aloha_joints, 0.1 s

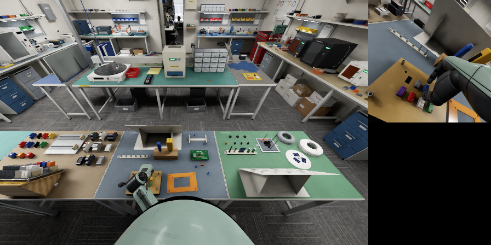R joints -44 -5 108 -25 -77 45, 446 258 62, -2 0 -100, 100 -1 -2, 14, tips 20 32 148, 21 78 149, 8 53 76, -14 51 68. Torso joints 750. Base. Head 0 45. Camera 111 0 933, 71 0 -71, 0 -100 0
[-0.770, -0.086, 1.877, -0.441, -1.337, 0.786, 0.12, 0.020, 0.032, 0.148, 0.021, 0.078, 0.149, 0.008, 0.053, 0.076, -0.014, 0.051, 0.068, 0.750, 0.000, 0.000, 0.000, 0.001, 0.785]

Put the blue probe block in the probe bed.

[-0.766, -0.079, 1.896, -0.440, -1.362, 0.778, 0.26, 0.020, 0.019, 0.148, 0.020, 0.087, 0.150, 0.008, 0.053, 0.083, -0.014, 0.048, 0.076, 0.750, 0.000, 0.000, 0.000, 0.001, 0.787]
